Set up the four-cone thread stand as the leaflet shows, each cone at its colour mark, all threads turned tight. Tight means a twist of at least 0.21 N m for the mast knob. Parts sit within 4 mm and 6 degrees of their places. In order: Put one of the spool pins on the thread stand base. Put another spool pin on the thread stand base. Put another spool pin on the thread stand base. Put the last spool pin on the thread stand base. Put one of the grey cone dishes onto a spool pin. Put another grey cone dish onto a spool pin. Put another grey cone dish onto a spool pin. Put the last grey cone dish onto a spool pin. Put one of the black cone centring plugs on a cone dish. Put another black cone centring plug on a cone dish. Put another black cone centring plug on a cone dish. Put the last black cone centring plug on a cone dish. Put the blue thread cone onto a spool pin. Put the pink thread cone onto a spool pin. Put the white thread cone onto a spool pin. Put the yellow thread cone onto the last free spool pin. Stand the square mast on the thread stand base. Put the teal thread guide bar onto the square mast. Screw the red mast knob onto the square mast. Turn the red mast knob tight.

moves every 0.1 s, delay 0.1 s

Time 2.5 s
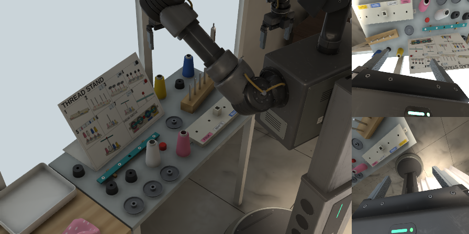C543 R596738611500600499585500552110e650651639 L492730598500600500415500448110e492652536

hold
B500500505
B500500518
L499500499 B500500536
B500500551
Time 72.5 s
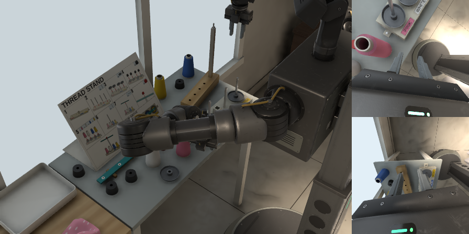C543 R569768670500600500587500451038e627679665 L528809540517588544593500464038e473726473

L450501472e513488440
L449501475500503500500e513488453
L450502478
L454502481
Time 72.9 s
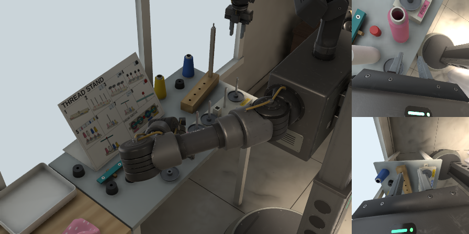C543 R569768670500600500587500451038e627679665 L509809529520588542591500458038e478721448

L466505487
L479509492
L490511496
L496508499
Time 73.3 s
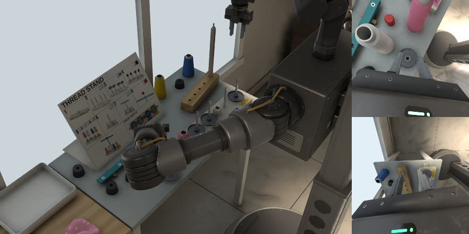C543 R569768670500600500587500451038e627679665 L496812524520588542591500458038e481720440

L499504500
hold
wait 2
L501505500
L500510501
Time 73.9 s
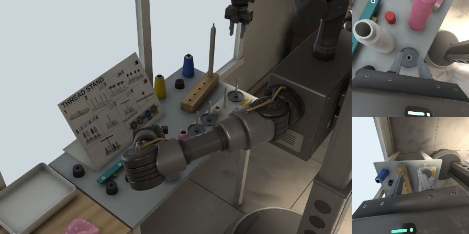C543 R569768670500600500587500451038e627679665 L496813524520588542591500458038e481721440

L500519501
L500524501
L500524500
L500518500
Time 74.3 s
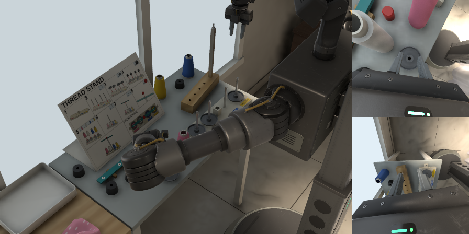C543 R569768670500600500587500451038e627679665 L496819524520589542591500458038e480724443

L500512500
L500507500
hold
hold
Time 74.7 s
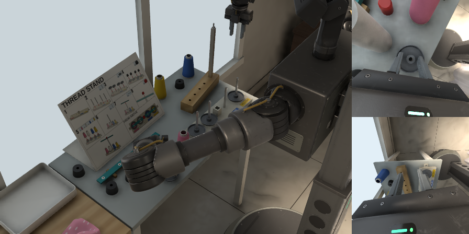C543 R569768670500600500587500451038e627679665 L496825524520588542591500458038e480728444

L500500500
L500500500500500500477
hold
hold
hold
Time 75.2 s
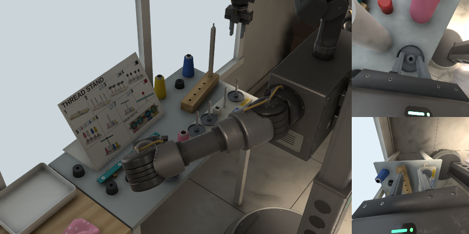C543 R569768670500600500587500451038e627679665 L496826524520589542591500458025e480728444

hold
hold
L501496500500500500494
L501490500e499491498
L500479500
